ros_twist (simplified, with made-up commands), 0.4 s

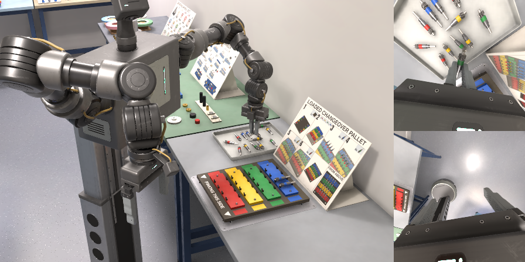R 451 -446 462, 0 0 -100, 0 -100 0, 110. L 263 555 107, 0 0 -100, 100 -4 0, 13. Base. Camera 977 -1086 1107, -46 74 -49, 85 52 -1

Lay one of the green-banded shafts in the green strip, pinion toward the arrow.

right_twist: {linear: {x: 0.000, y: 0.000, z: 0.000}, angular: {x: 0.00, y: 0.00, z: 0.00}}
right_gripper: {position: 0.110}
left_twist: {linear: {x: -0.044, y: -0.183, z: 0.024}, angular: {x: 0.01, y: 0.00, z: -1.90}}
left_gripper: {position: 0.007}
cmd_vel: {linear: {x: 0.000, y: 0.000}, angular: {z: 0.000}}
